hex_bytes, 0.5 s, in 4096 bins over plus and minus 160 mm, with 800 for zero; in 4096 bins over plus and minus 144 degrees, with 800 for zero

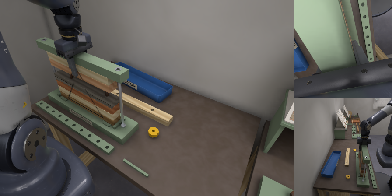R -236 347 593, 1 100 1, -57 1 -82, 40. Base. Camera 1363, 1 62 78, 100 -2 0

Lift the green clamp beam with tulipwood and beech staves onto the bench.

8068036E0800800800FFA800800800
